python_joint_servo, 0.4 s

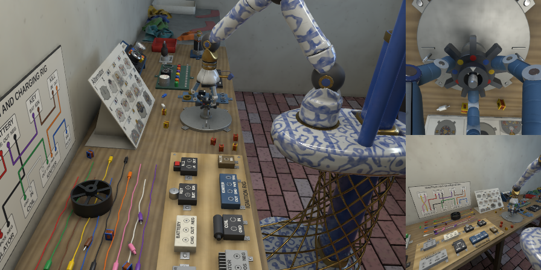R joints 24 32 -1 107 0 41 -85, 468 -190 88, 0 -1 -100, 51 86 -1, 54, tips 0 -35 146, 30 17 146, -29 17 146. Torso joints 583. Base. Camera 532 1170 743, -4 -86 -52, -100 1 5
arm.servo_j([0.424, 0.558, -0.013, 1.866, 0.002, 0.715, -1.477])
arm.gripper.move(0.054)
arm.move_thumb(0.000, -0.035, 0.146)
arm.move_index(0.030, 0.017, 0.146)
arm.move_middle(-0.029, 0.017, 0.146)
torso.move(0.583)
base.move(0.000, 0.000, 0.000)

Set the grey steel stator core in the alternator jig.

arm.servo_j([0.423, 0.569, -0.014, 1.868, 0.002, 0.702, -1.473])
arm.gripper.move(0.039)
arm.move_thumb(0.000, -0.016, 0.139)
arm.move_index(0.006, 0.002, 0.135)
arm.move_middle(-0.006, 0.002, 0.136)
